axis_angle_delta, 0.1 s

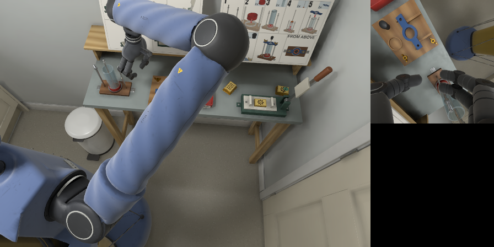R 636 -3 979, -12 5 -99, -96 24 13, 35, tips 0 -33 159, 15 25 160, -15 25 160. Base. Camera 115 -495 1856, 40 19 -90, 44 -90 1

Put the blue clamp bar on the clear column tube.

position: 0.2 -0.7 -0.9; rotation: 0.11 -0.02 0.99 2.8; gripper: 2.9; thumb: 0.0 0.5 0.0; index: 0.0 -0.1 0.0; middle: 0.0 -0.1 0.0
base: 0.0 0.0 0.0
